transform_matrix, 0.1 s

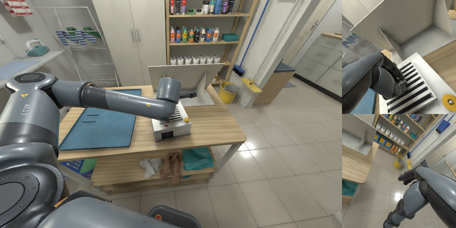R 380 -419 372, 1 0 -100, 100 1 1, 96, tips 17 -13 122, 29 106 123, 6 107 125, -18 107 121. L 536 136 121, 6 -2 -100, -87 -49 -4, 9, tips 17 -32 124, 24 -58 125, 6 -58 124, -14 -43 57. Base. Head 15 45. Camera 128 20 514, 68 18 -71, 25 -97 0
right matrix: -0.005 1.000 0.009 0.380 1.000 0.005 0.000 -0.419 0.000 0.009 -1.000 0.372; gripper: 0.096; thumb: 0.017 -0.013 0.122; index: 0.029 0.106 0.123; middle: 0.006 0.107 0.125; ring: -0.018 0.107 0.121
left matrix: 0.490 -0.869 0.065 0.536 -0.870 -0.492 -0.024 0.136 0.053 -0.045 -0.998 0.121; gripper: 0.009; thumb: 0.017 -0.032 0.124; index: 0.024 -0.058 0.125; middle: 0.006 -0.058 0.124; ring: -0.014 -0.043 0.057
base: 0.000 0.000 0.000
head: 0.254 0.790

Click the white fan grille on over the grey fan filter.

right matrix: -0.005 1.000 0.009 0.381 1.000 0.005 0.000 -0.418 0.000 0.009 -1.000 0.371; index: 0.029 0.106 0.124
left matrix: 0.490 -0.869 0.064 0.536 -0.870 -0.492 -0.024 0.136 0.052 -0.044 -0.998 0.120; gripper: 0.023; thumb: 0.017 -0.026 0.124; index: 0.025 -0.065 0.125; middle: 0.006 -0.065 0.124; ring: -0.014 -0.040 0.064
